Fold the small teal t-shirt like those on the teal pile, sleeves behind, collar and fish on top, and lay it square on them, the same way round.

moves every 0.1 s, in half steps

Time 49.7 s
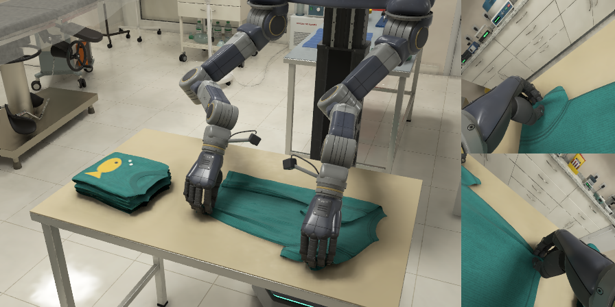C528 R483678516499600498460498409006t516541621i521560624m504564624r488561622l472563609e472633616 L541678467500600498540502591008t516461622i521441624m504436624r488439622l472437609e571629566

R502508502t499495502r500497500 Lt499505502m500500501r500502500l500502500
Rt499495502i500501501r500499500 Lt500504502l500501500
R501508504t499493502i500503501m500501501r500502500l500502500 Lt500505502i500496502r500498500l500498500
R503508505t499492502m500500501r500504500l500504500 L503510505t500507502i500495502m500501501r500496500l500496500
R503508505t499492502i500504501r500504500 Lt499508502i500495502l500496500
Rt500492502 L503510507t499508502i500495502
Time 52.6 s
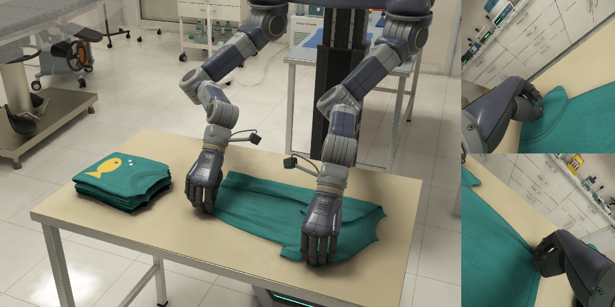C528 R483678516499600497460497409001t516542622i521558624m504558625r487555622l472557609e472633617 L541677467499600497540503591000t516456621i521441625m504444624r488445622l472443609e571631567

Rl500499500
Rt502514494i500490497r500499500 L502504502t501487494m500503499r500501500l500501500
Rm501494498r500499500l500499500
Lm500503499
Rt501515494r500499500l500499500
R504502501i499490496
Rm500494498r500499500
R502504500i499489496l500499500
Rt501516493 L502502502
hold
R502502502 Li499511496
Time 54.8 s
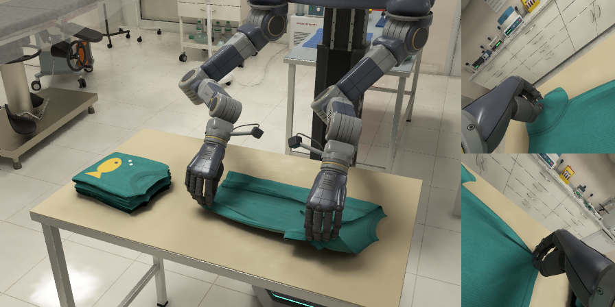C528 R483672516495599489460487409000t516542622i521558625m504558625r487552622l472555609e471634620 L543665472495599488540513591000t516455621i521441625m504445624r488446622l473444609e568633575

R503486507487500505500 L515466532488502506500
R505488507487500505500m500494497 L516472537487500505500e499522541
R506490510487500505500 L520478539487500505500e502526546
R506492512486500507500 L521482544488500508500
R507494514486500507500 L522484546488500508500
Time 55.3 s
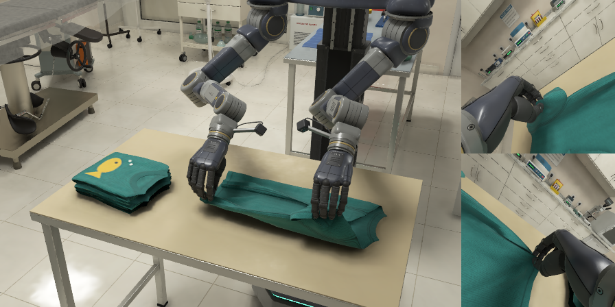C528 R484669517489596476461473412000t516542622i521558625m504557625r487552622l472555609e472639626 L547658482489596476539527588000t516455621i521441625m504445624r488446622l473444609e569641587

R509496514486500507500e504516526 L522490546487500505500
R509498514487500505500 L522496546487500505500
R509500516487500505500 L522504546486500507500
R509500516486500507500 L521510544486500507500
R509502516486500507500 L519514541488500506500
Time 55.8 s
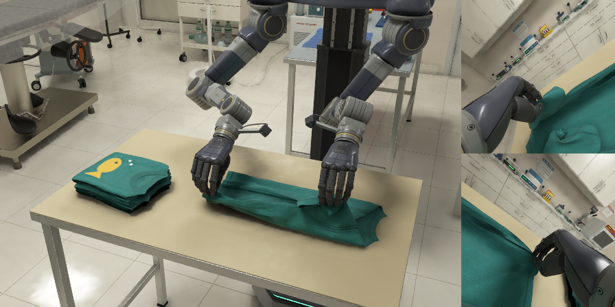C528 R485669521484592463463460416000t516543622i521558625m504557625r487552622l472555609e475645634 L553658494484591463537540584000t516455621i521441625m504445624r488446622l473444609e579653602

R507502514487500505500 L520516539488500506500e553534545
R507504514488500506500 L517518535488500506500
R508504512491500504500 L514518530491500504500
R506504512491500504500 L513518525491500504500
R506504510491500504500 L511520523493500503500t501487495
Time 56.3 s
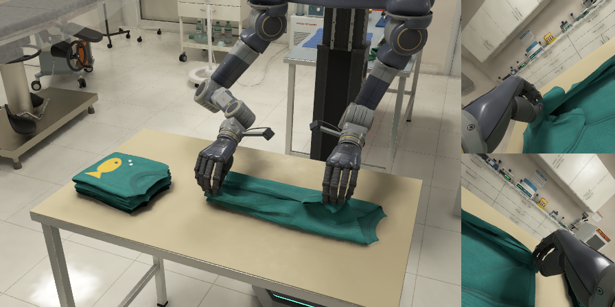C528 R487670524480587454465450421000t516543622i521558625m504557625r487552622l472555609e481651642 L556663502480586454535550579000t516455621i521441625m504445624r488446622l473444609e596662613

R506504508493500503500 L510518519495500503500
R505502507495500503500 L507514514495500503500m501503499r500501500l500501500
L505508507t501487494m501504499
Li499512496
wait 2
Lt501486494r500501500l500501500
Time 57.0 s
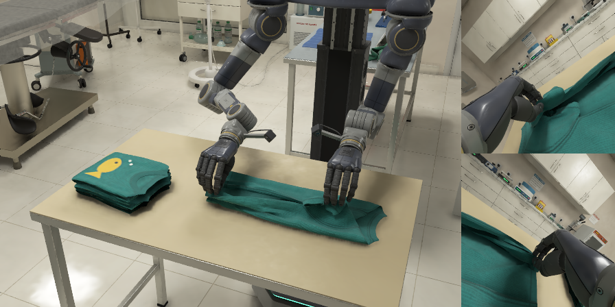C528 R487671525479585452466447422000t516543622i521558625m504557625r487552622l472555609e483653645 L557665504479585452534553578000t516455622i521441625m505446624r488447622l472446609e606665615

Lm500504498
Li499512496
R500500500 L503502503498500500500
R500502500498500500500 L503506505498500502500
R500504498498500502500 L503510507498500502500
R501504496498500502500 L505514507498500502500i500513495
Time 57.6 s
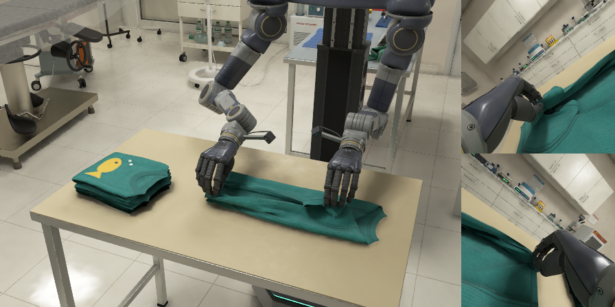C528 R487672524478584451466446423000t516543622i521558625m504557625r487552622l472555609e484654645 L557667505478584451534554577000t516455622i520441625m504446624r488448622l472446609e609665615

R501504496498500502500 L505514507498500502500
R498504498498500502500 L503512507498500502500
R498504498498500502500 L503510507
R500504498 L503508505
R502500500505500497500t501510496i499492497m500496498r500502500l500502500e486490491 L503504505505500497500t500492497i499509497m500502499r500498500l500498500
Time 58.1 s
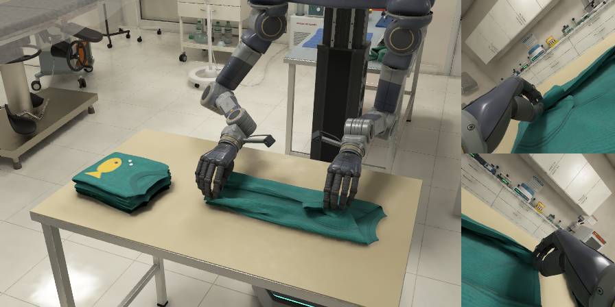C528 R487673523478584450466445424000t516543622i521558625m504557625r487552622l472555609e485655645 L558670506478584450534555576000t516455622i522441625m504446624r488448622l472446609e616666615

R502498502512500494500t500498500i500499499m500501499r500507500l500506500e473480484 L503500503512500494500t499503501i499503499m500497501r500494500l500494500e477498495
R502498502513500495500t499490502i500503500m500504500r500509500l500507500 L503498503514500493500t499512502i499498500m500493501r500492500l499491500
R502498502514500493500t499489502i500504500m500505500r500508500l500508500 L503498505514500493500t499513503i500498500r500492500l500494500
R501496504514500493500t499487502i500507501m500506501r500507500l500507500 L501498506515500495500t499515502i500493500m500492500r500492500l500493500
R503496505516500493500t500493501l500506500 L501498504515500495500t500507501i500496500m500497500r500496500
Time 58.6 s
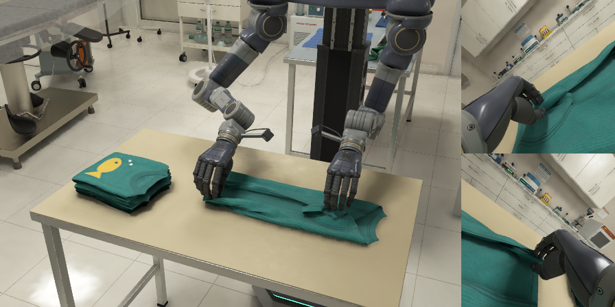C528 R487673524483591461463458417018t515530624i521563625m504563625r487563622l472565609e479650640 L558670507483591462537542583017t515470625i521437625m504437625r488437622l472436609e606665614

R503498503516500493500t500495500i500505500m500504500r500505500l500505500 L502498502514500493500t500506500i500495500m500495500r500494500l500493500
R502498502513500495500t500497500m500503500r500504500l500504500 L503498503514500493500t500502500r500497500l500496500
R501498504513500495500t500496500i500504500m500504500r500505500l500504500 L503496505514500493500t500504500i500495500m500495500r500495500l500495500
R503496505516500493500t500496500m500504500l500504500e479474477 L503496505516500493500i500497500
R503494503516500493500t500496500i500504500m500505500r500504500l500504500 L503496503516500493500t500505500i500495500m500495500r500495500l500495500
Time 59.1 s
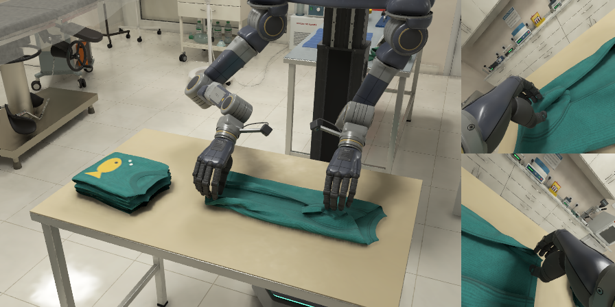C528 R487673525489596475461473412029t515525624i521569625m504569625r487570622l472571609e474644634 L559670508489596475539527588028t515475625i521432625m504431625r488431622l472429609e594661612

R502496502514500493500t500496500i500504500r500503500l500504500 L502496502514500493500t500503500i500497500m500497500r500497500l500497500
R503496503514500493500t500496500i500505500m500504500r500504500l500504500 L503496503513500495500t500505500i500495500m500495500r500495500l500495500
R501494504515500495500t500496500m500503500r500504500l500504500 L503496503513500495500i500497500m500497500r500497500
R503494503515500495500t500496500i500504500m500504500r500504500l500504500 L503496503516500493500t500505500i500496500m500495500r500495500l500495500
R503496503514500493500t500496500i500503500m500504500r500504500l500503500 L501496504516500493500m500497500r500497500
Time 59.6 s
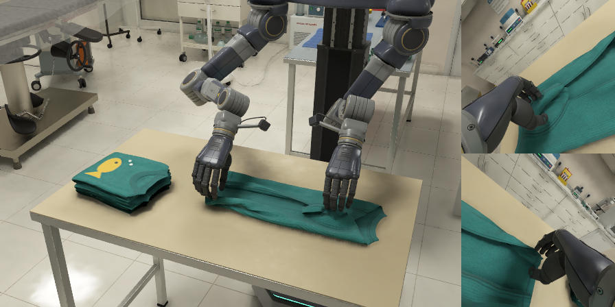C528 R488672526495599489460488409041t515519624i521575625m504575625r487575622l472578609e471639628 L559669509495599489540512591040t515481625i521426625m504425625r488425622l472422610e584656607

R502496502514500493500t500495500i500504500m500504500r500504500l500504500 L501496504514500493500t500505500i500495500m500496500r500495500l500496500
R502494502513500495500 L502494502513500495500r500497500
R503494503509500498500
R503498503 L504498501502500498500m500499500
hold
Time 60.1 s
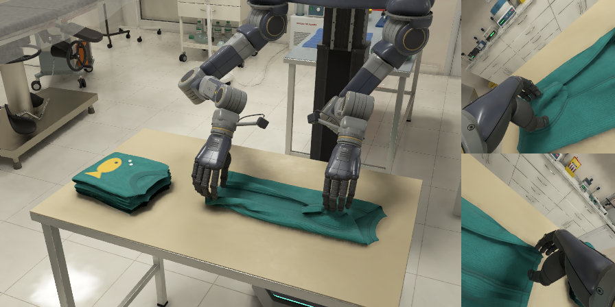C528 R488671527498600497459497409048t515515624i521578625m504578625r487579622l472581609e470636625 L560669510499600497540503591048t515485625i521421625m504422625r488421622l472420610e578653603

hold
R499494496505500497500t500499500i500502500m500502500r500502500l501502500 L497496497504500499500t500501500i500499500m500498500r500498500l501498500
R498492491509500496500t501497500i500503500m500503500r500503500l501503500 L494492490509500496500t500503500i500498500m500497500r500497500l501497500
R496492491512500494500 L494492488512500494500
R496494491512500494500t500497500i500503500m500503500r500503500l500502500 L494494488512500494500t500503500i500497500m500497500r500497500l500497500
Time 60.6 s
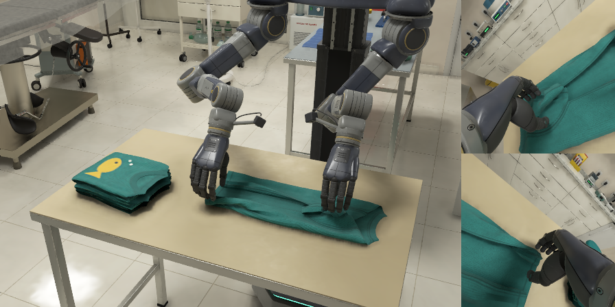C528 R487670525502600504459504409053t515513624i521581625m504581625r487581622l473584609e470633621 L558668508502600504540496591053t515487625i521420625m504419625r488419622l473417610e574649598

R496496489511500496500t500498500 L494496488511500496500
R496500489511500496500t500497500i500503500m500503500r500503500l500502500 L494498488509500496500t500503500i500497500m500497500r500497500l500498500
R496504489512500494500t500498500l500502500e502480474 L494498488509500496500
R496506489512500494500t500498500i500502500l500502500e502480474 L494500488509500496500i500498500l500499500
R498508491511500496500 L494504490509500498500
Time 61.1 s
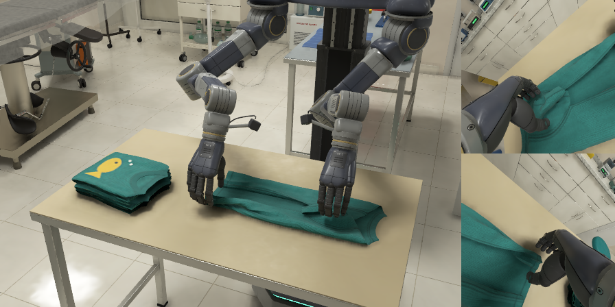C528 R486671522507599515460517410060t515510624i521584625m504584625r487584622l472587609e470628614 L556668505506599514540485590059t514490625i521416625m504416625r487416622l472414610e570644591

R501510496511500496500 L495506493507500497500
R502512500512500494500 L499508496507500497500
R502512502512500494500 L498510498507500497500
R503506507 L502508502
R508500512 L506504510
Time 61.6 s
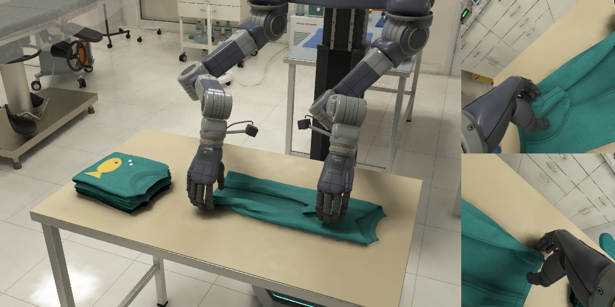C528 R486674523511597524461526412060t515509624i521584625m504584625r487584622l472587609e472627610 L556670504508598519540480589059t515490625i521416625m504416625r487416622l472413610e569642588

R508496518 L507502514500500500500e498500510
R508494518500500500500 L509500516
R507490514 L509498516
R508486512 L509498516
R508484512 L509498516
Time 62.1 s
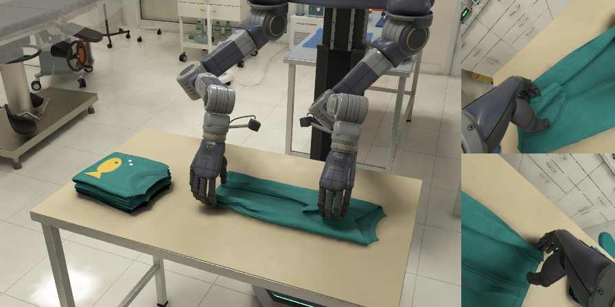C528 R488672527510597523461526412060t515509624i521584625m504584625r487584622l472587609e471628613 L558670508508598519540480590059t515490625i521416625m504416625r487416622l472413610e569643592

R508488512 L509500516
R507490514 L508500518
R509492516 L510498519
R509496516 L510498519
R509498516 L510500519
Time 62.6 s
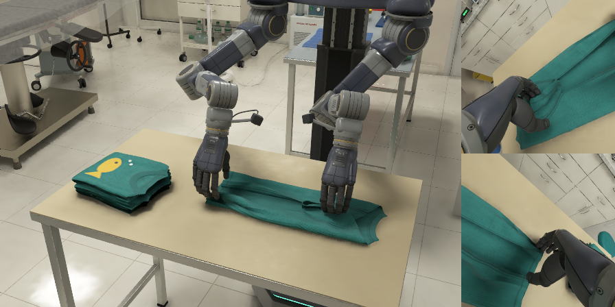C528 R490670531511597523461526412060t515509624i521584625m504584625r487584622l472587609e470628615 L560670513508598519540480590059t515490625i521416625m504416625r487416622l472413610e571645595

R509498516 L510500521
R509500516 L510500521
R508500518e496502509 L512500521
R508502518e494500509 L512500521
R509500516 L512498521
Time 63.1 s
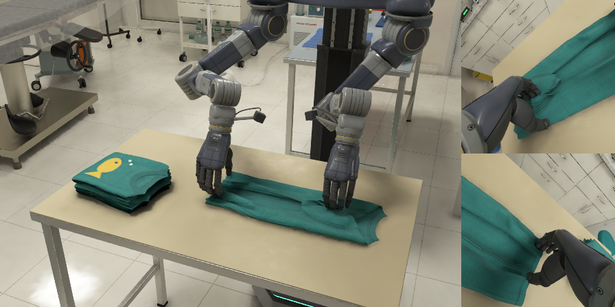C528 R492671535510597524461526412060t515509624i521584625m504584625r487584622l472587609e469630618 L562670518508598519540480590059t515490625i521416625m504416625r487416622l472413610e573648599

R511500517 L511500523
R510500519 L511500523
R508500518 L511500523
R509500516 L511500525
R509500516 L513500525e506504518
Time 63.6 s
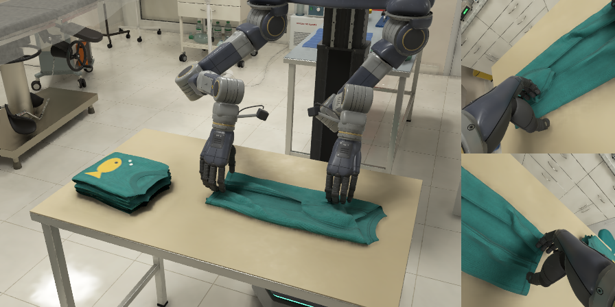C528 R494671539511597523461526412060t515509624i521584625m504584625r487584622l472587609e468632621 L565670525508598519540480590059t515490625i521416625m504416625r487416622l472413610e577651604

R509500516 L513500523
R509500514 L511500523
R507498514 L510500521
R508496512 L509498516
R506490512498500502500 L509492514
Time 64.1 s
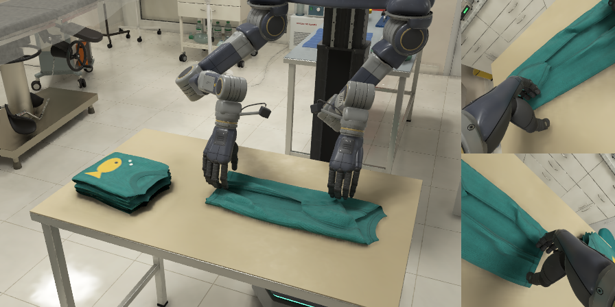C528 R495671543510597523461525412060t515509624i521584625m504584625r487584622l472587609e468633624 L567670530508598519540480590059t515490625i521416625m504416625r487416622l472413610e579653608

R506484512496500501500 L507484514498500502500
R506474512496500501500 L506476512
R506466510498500502500 L506470510498500502500
R506460508497500503500 L506466508498500502500
R506462508e489482495 L505464505
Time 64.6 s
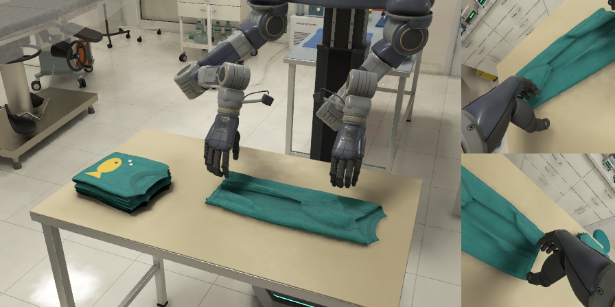C528 R496662545508598520460521411060t515509624i521584625m504584625r487584622l472587609e467632625 L568663532507598516540482590059t515490625i521416625m504416625r487416622l472413610e578653608

R503476505498500502500 L503476505
R502490502 L502492502
hold
hold
B501501500
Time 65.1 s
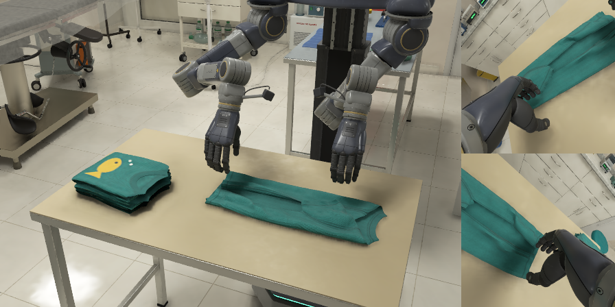C528 R496660546508598519460521411060t515509624i521584625m504584625r487584622l472587609e466630625 L568661533507598516540482590059t515490625i521416625m504416625r487416622l472413610e577651607

B508504500
B521511500
L503502497500500500500 B533517499
R502504490 B537519499
B532517500
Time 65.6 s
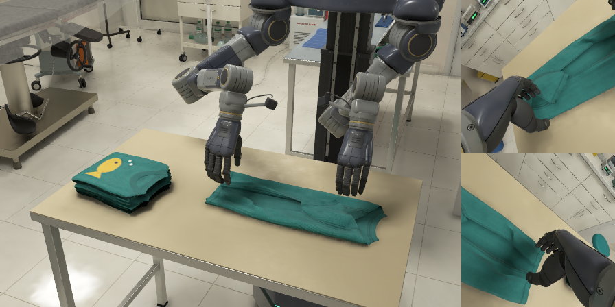C528 R497661529508598519460521411060t515509624i521584625m504584625r487584622l472587609e467630611 L569661516507598517540482590059t515490625i521416625m504416625r487416622l472413610e577652593

B520510500
R501492513498500500500
R501492515
hold
hold
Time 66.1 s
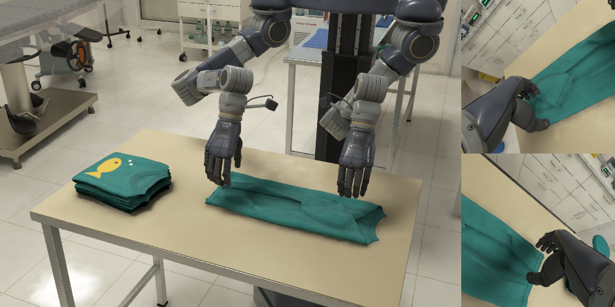C528 R497660528508598518460520411060t515509624i521584625m504584625r487584622l472587609e467630606 L569660515507599516540483590059t515490625i521416625m504416625r487415622l472413610e578652588

hold
hold
hold
hold
hold
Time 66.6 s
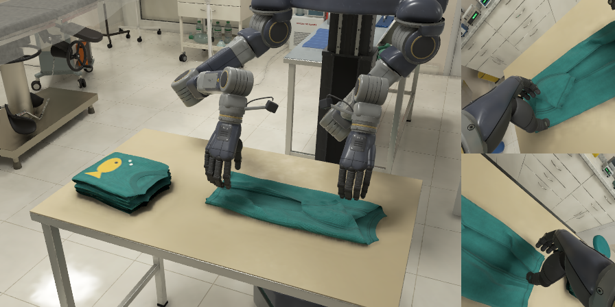C528 R497660526508598519460521411060t515509624i521584625m504584625r487584622l472587609e467630605 L569661513507598516540482590059t515490625i521416625m504416625r487415622l472413610e578652588

L502500500
R502498502500498500500 L498500500500502500500
R503498507498492500500 L487496501500506502500
R504496511498488500500 L477494503498512502500
R503496513498486502500 L472494506498516502500
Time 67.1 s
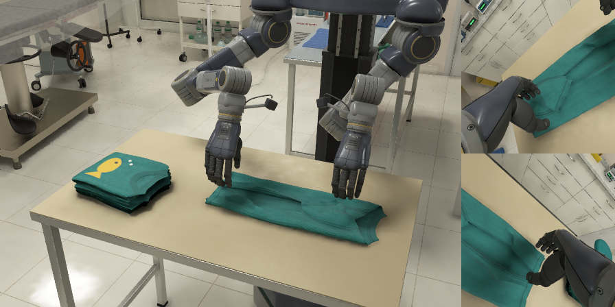C528 R497660528507598519466520408060t515509624i521584625m504584625r487584622l472587609e467630607 L566660513508599515546483587059t515490625i521416625m504416625r487415622l472413610e577651588

R503496515496482501500i500499500l500499500 L468494505500518502500
R502498517496480499500 L462492504499520504500
R502498517496478499500 L458492505497520503500
R504496519496476501500t500501500 L456492504497524503500
R503496521496474501500m500499500r500499500 L454494506497526503500t500499500i500501500m500501500r500501500l500501500
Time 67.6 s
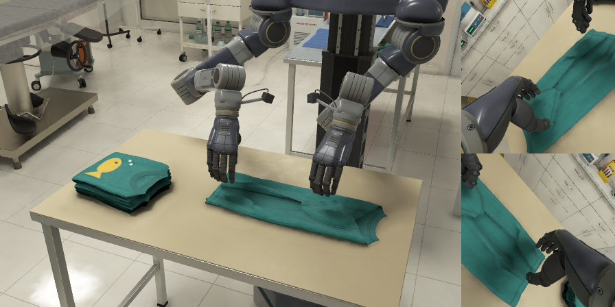C528 R497660532504599516486516402060t515510624i521583625m504584625r487584622l472586609e466632615 L554658514508599512563486576059t515490625i521416625m504416625r487416622l472413610e575649587

R505496522496474499500 L451494507497526503500
R505496522494472499500t500501500i500499500e495500532 L447494507497528503500t501497500i500502500e484486498
R505498522494470501500 L447494507497530503500t501500500i500501500
R503498521494470501500t500501500r500499500l500499500 L447494508497530505500t501500500m500501500r500501500
R505498522494468501500 L444494510497532505500
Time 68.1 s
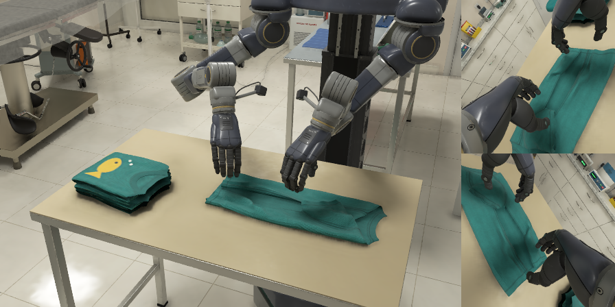C528 R498659538500599510514510401058t515511624i521583625m504583625r487583622l473585609e465633624 L539657516507599507582490556057t515489625i521417625m504417625r488417622l472415610e572647586

R505498522494468501500t500501500m500499500 L444496510497532505500l500501500
R506498520494468501500 L444496512497532505500
R508498520496466499500t500503500i500498500r500499500l500499500 L446498512497532503500t500498500i500502500r500501500
R508498518496466499500t500501500i500499500 L446498512497534503500t500493500i500504500m500502500e483482492
R508500518496466499500t500503500i500499500m500499500 L446500512497534505500t500499500i500501500m500501500r500501500l500501500
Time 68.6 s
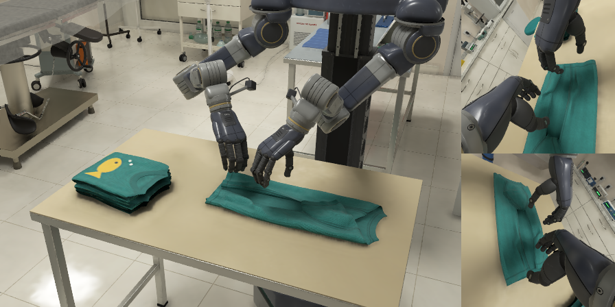C528 R499659543498600505544505411055t515512624i521582625m504582625r487582622l473584609e466634631 L522657519506600502596494527051t516485625i521420625m504418625r488418622l472416610e568643584

R508500520496466499500t499500500 L445500514499534506500m500501500
R508502518496466499500i500499500m500499500r500499500l500499500 L445502514499534504500t499502500i500499500m500501500r500501500
R508502518498466498500e497494505 L444502514499532504500
R510502519500468498500t500501500m500499500r500499500e495492503 L445504514501532504500i500501500r500501500l500501500
R509504516498468500500i500499500r500499500e496496499 L452504514501532504500
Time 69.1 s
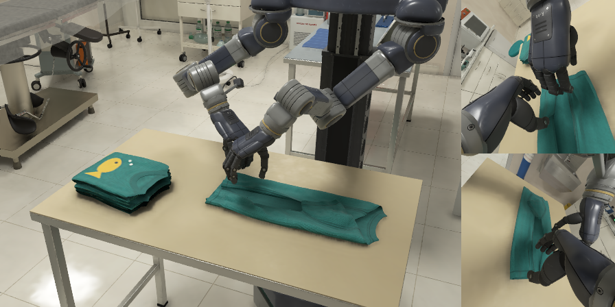C528 R501660548498600502570502429053t515513624i521581625m504581625r487581622l473583609e465634633 L506658523503600501600497495053t515487625i521419625m504419625r488419622l472417610e564638579

R507504514498470498500t501503500i500499500r500499500l500499500 L456506515499530504500t500497500m500501500r500501500
R506504512498472498500t500501500m500499500 L460506513499528504500t500499500
R504504509498472500500t500502500i500499500r500499500 L467506511499528504500t500498500i500501500r500501500
R505506505498474500500t500499500 L475508511501526504500t500500499
R503508503500478500500 L481510510502522502500
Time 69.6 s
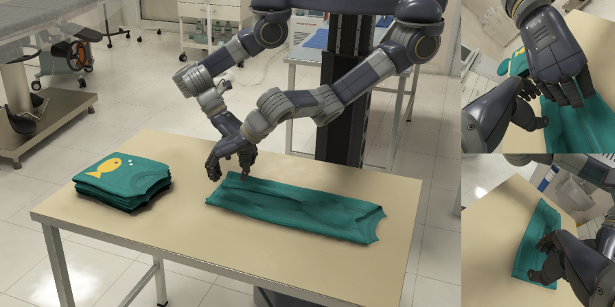C528 R502662550500600500587500450051t515515624i521580625m504580625r487580622l473582609e465634632 L496660526500600501595500469050t515485624i521421625m504420625r488420622l472418610e562633574

R504510501500484500500t500499500 L486514509500514502500t500501500
R504512501500490500500 L488516508500510502500
R504514501500492500500 L490518508500508500500
R504516501500494500500 L493518505500506500500
R504514501500494500500 L495518503500506502500
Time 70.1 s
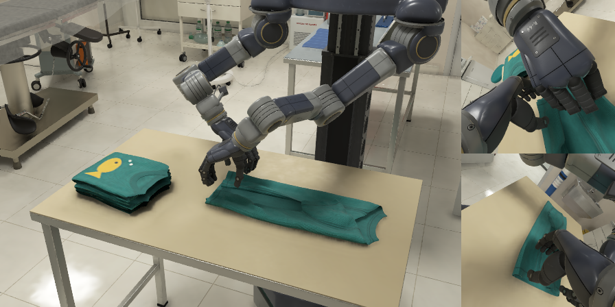C528 R502666550500600500591500458051t515514624i521580625m504580625r487580622l472582609e466635630 L493665527500600500592500461051t515486624i521421625m504420625r488420622l472418610e562632571

R504508501 L500512502
R504504501500498500500 L502504502500502500500
R502500500
hold
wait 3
L504498499
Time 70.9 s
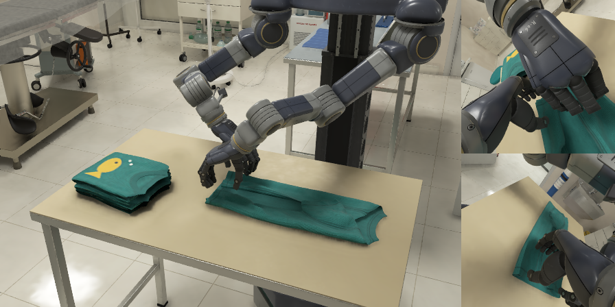C528 R502667550500600500592500460051t515514624i521580625m504580625r487580622l472582609e466635630 L492667527500600500591500459051t515486624i521421625m504420625r488420622l472418610e562632571

hold
hold
hold
R502506500 L503504503e497496503
R502512498 L504512501
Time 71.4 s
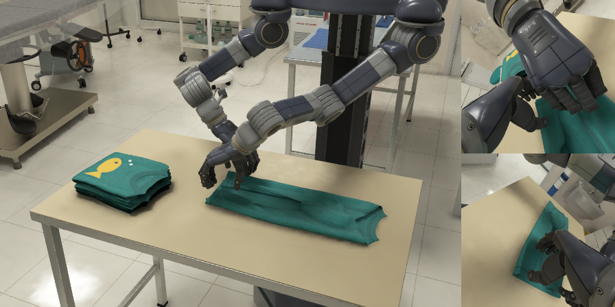C528 R502668549500600500592500460051t515514624i521580625m504580625r487580622l472582609e466635630 L493667527500600500591500459051t515486624i521421625m504420625r488420622l472418610e562632571

R504518499 L504518501
R504522499 L506522499
R502524498e503504503 L506524499
R502524498 L506524501500500502500
R502520498 L504520501
